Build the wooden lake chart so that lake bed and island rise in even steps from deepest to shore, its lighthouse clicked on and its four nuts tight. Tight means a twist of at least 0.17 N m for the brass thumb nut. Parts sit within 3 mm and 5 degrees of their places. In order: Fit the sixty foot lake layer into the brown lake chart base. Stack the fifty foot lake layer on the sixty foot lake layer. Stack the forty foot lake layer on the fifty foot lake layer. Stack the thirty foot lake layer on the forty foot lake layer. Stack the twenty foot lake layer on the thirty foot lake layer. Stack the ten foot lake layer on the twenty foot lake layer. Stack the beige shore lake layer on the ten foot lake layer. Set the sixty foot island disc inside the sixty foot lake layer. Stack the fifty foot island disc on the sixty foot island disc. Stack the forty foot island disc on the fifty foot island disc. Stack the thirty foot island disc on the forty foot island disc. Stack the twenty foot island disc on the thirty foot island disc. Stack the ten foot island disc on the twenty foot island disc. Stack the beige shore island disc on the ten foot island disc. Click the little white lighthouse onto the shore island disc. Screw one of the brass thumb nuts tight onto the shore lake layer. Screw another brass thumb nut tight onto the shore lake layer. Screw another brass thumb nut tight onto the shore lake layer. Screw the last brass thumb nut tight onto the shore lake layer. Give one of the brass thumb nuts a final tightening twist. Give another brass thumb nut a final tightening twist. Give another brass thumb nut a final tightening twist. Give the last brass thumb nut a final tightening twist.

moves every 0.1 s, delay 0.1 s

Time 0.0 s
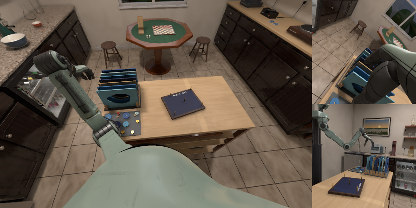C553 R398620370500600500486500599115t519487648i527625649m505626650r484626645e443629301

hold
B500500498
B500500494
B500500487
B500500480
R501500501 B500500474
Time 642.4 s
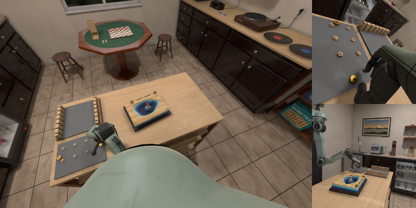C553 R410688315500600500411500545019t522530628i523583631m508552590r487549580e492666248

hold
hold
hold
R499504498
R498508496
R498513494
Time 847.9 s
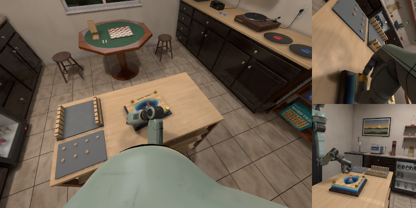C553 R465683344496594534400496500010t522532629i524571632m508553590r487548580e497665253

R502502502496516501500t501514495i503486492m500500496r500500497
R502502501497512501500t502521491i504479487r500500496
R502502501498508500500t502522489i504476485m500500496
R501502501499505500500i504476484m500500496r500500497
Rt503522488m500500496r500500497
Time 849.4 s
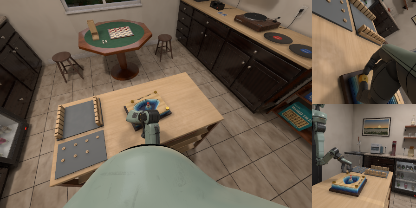C553 R466683344504597524407495537008t520535630i524572632m508554576r487551568e497666247

hold
R502502502499504500500
R502503502498506501500
R501503502498509501500
R501503502497511501500
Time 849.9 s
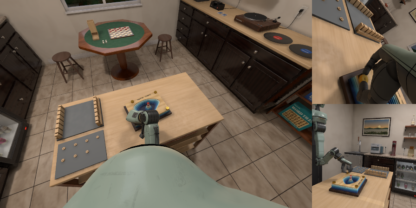C553 R466683344505597522410495543008t520535630i525572632m508554576r487551568e497666246

R501503502497509501500
R501503502498507501500t507522487
hold
hold
R501503502498505500500
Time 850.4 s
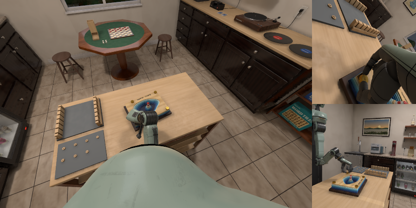C553 R466683344505598519415494552008t520535630i525572632m508554576r487551568e497666245

R502503502497509501500
R502503502497511501500
R502503502497510501500
R502503502498507501500
Rt508522487
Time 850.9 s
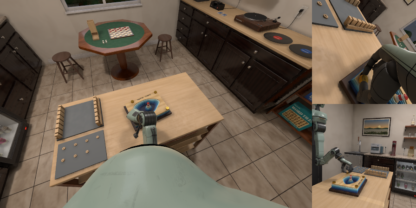C553 R466683344505599514422495563008t519535630i525572632m508554576r487551568e497666245

R501503501499502500500
hold
Rt507517491i503482490
Rt503506497i501493497
R501503501t499500500i499500500
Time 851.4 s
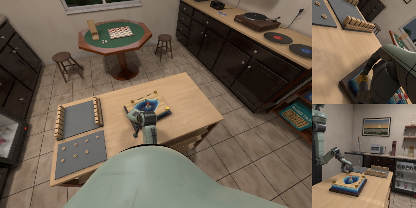C553 R466683344505599514423495563008t521535630i526572632m508554576r487551568e497666244

Rt499499500i499501500
Rt499498500
Rt500498500i500501500
Rt500497500i499503500m500500501r500499501
Rt501495500i498508499m500499505r500498505
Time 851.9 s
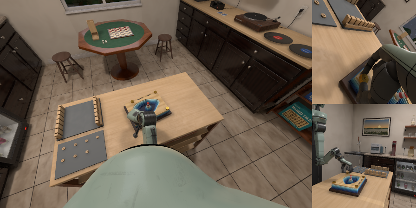C553 R466683344505599513424495564012t519533630i525574632m508554576r487551568e497666244

Rt502496499m500498509r500499506
Rt502499499i499505499m500498509r500499507
Rt502502499m500500507r500499506
Rt501503500m500501505r500499505
hold
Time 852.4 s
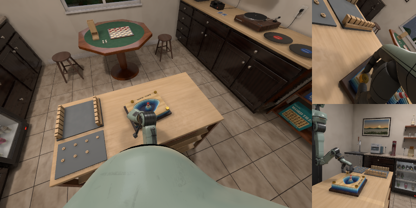C553 R466684344505599513424495564017t522531629i523581631m508552588r487549578e497666244

Rr500500502
hold
hold
Rt500499500
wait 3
R500498500
R501496500
R503491502500499500500
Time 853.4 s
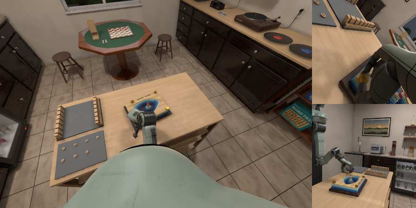C553 R466683344505599513424495564017t522531629i523581631m508553589r487549579e497666244

R507487504501497500500
R517486509502494499500
R527487515503491498500
R537491521504488498500
R543496524504485498500
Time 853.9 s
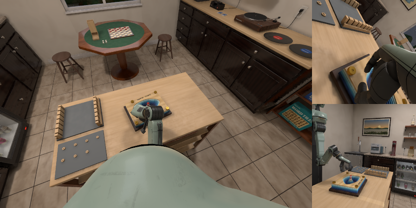C553 R475676349505598518417494555017t522531629i523581631m508553589r487549579e497666252

R546498526505484498500
R547499526505484498500
R547500526505484497500
R546501526505484497500
R545503525505485497500
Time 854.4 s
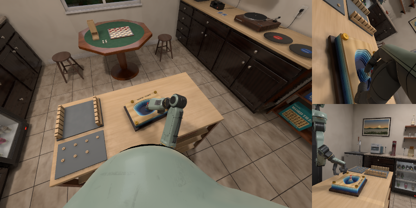C553 R501675364501596529404493526017t522531629i523581631m508553589r487549579e505662270

R543504524505485497500
R535505519505488498500
R526505514503492498500
R515504508502495498500
R506502503
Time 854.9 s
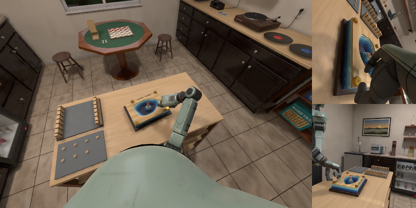C553 R520678374497593536400495504017t522531629i523581631m508553589r487549579e517655285

R501502501
hold
R500500500500500500500
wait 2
R499501499
R499504499
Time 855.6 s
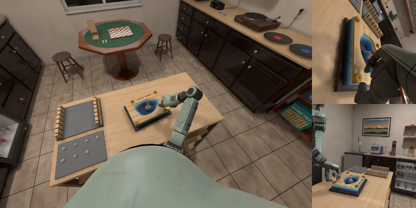C553 R521679375497593536400495502017t522531629i523581631m508553589r487549579e518654286

R500508499
R500510499
R500508499
R500506499
hold
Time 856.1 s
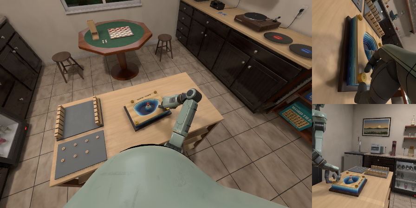C553 R521683374497593536400495502017t522531629i523581631m508553589r487549579e517655284

hold
hold
Rt500504500i500496500
R499500499500501500500t500505500i500495500
Ri500495500
R499500500500501500500t500503500i500495500
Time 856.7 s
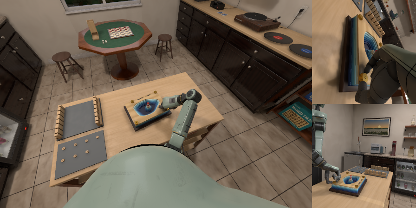C553 R521683374497593536400495503012t522534629i523577631m508553589r487549579e517655284

Ri500495500
R500500500t500502500i500495500
Rt500501500i500495500
Rt501503498i501496498
R500501500500502500500t502512494i503487493m500499497r500500497
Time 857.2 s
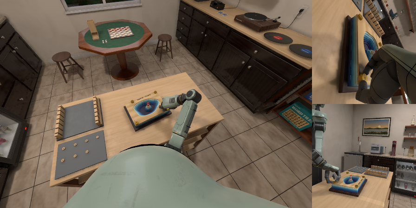C553 R520683374497593536400496504008t522536629i524572632m508553589r487549579e517655284

R501501500500504500500t503521489i505480487m500499496
R500501499500509500500t503524488i504477486r500500496
R500501500501514500500i505477486m500500496r500500497
R501501500500517500500m500500496r500500497
R501501501500517500500t505524487m500500496r500500497
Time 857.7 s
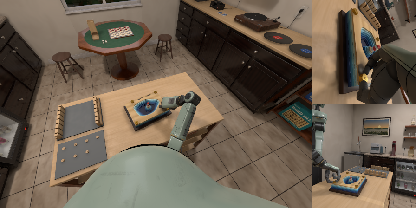C553 R521683374503593537402495520007t520536630i524573631m508552584r487549575e515657280

R501501501500513500500m500500496r500501497
R501501501500509500500
Rm500500496r500501497
hold
Rt508524486m500501497r500501497
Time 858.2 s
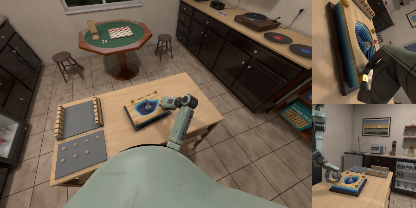C553 R521683374509593535407495536007t518536629i524573631m508552578r487550570e512660275

hold
R501501501499501500500
R501501502499505500500m500501499r500501499
R501501502499508500500
R501501502499510500500
R501501502499510500500
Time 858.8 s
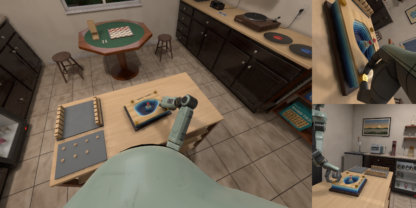C553 R521683374510594534409495541008t519536629i524573631m508554575r487551568e511660274

R501501501499506500500
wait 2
Rt504513494i502487494
Rt500500499i500499500
Rt500499500i500501500
Rt500499500
Rt500498501i500502500m500500501r500500501
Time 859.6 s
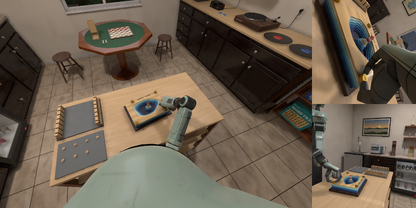C553 R521683374513594532413496549009t519535629i524574632m508554575r487552567e510661273

Rt501497500i499505499m500499504r500499503
Rt502494500i499506499m500499507r500498507
Rt503496499m500500507r500497508
Rt502499500m500500507r500498507
Rm500500506r500499505
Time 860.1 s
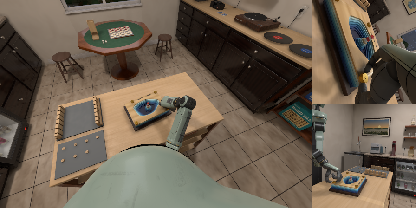C553 R521683374513594531413496549018t521530629i523581631m508553583r487549575e510661272

Rt501502500m500499505r500500503
Rm500499503r500500502
Rm500500502
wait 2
Rt500496500i499504500
Rt500492501i499507500
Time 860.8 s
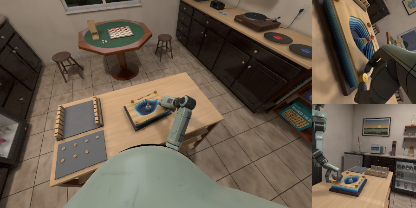C553 R521683374513594531413496549016t522532629i523581631m508553589r487548579e510661273

Rt499490503i498509503
Rt496489509i498510508
R500499500t497492509i498506508
R500498501i498507507
R499494503t498499502
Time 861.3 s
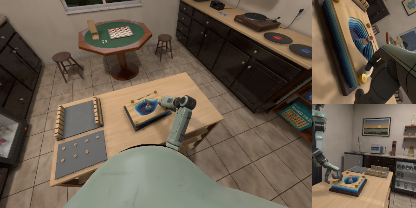C553 R521682374513594532413495549037t519517638i520592638m508553589r487548579e510661273

R498486505
R496475508t499500500i500501500
R494465511t502500500
R491458516
R489457520
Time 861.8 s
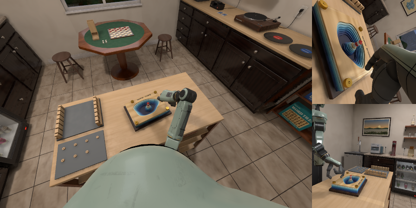C553 R519669378513594532413496549038t519517639i520596640m508553589r487548579e512658279

R489461520
R490467517
R493476511
R496485506
R499493503
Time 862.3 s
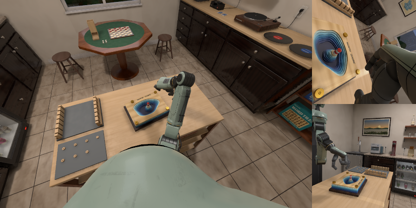C553 R514651387513594531413496549038t520517639i520596640m508553589r487548579e514651294

hold
hold
hold
hold
hold
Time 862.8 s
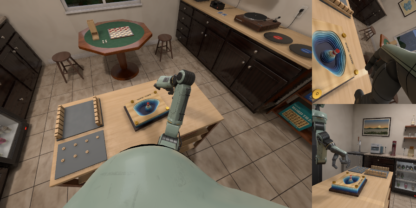C553 R514650387513594531413496549038t520517639i520596640m508553589r487548579e514650295

hold
hold
hold
hold
hold
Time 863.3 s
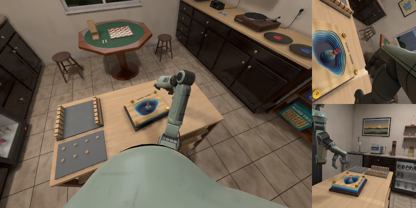C553 R514650387513594531413496549038t520517639i520596640m508553589r487548579e514650295

done
